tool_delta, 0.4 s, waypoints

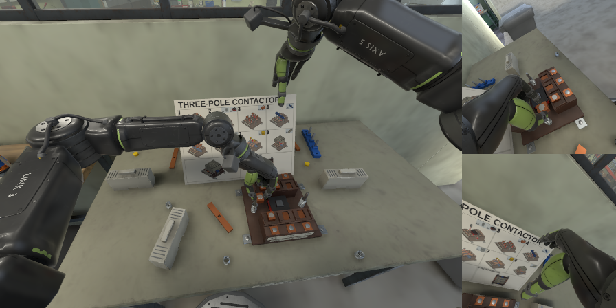R 133 209 464, 0 100 0, 9 0 100, 96, tips 15 -12 123, 21 106 124, 4 106 125, -13 107 122, -28 104 102. L 80 411 260, 2 97 -24, -100 0 -10, 6, tips 16 -32 124, 16 -60 125, 7 -45 63, -10 -43 56, -22 -42 51. Base. Camera 534, 0 70 72, 100 0 0

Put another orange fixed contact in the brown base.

R499500500 L524428534501500499494t501489497i502510497m500500501r500500500l500500500
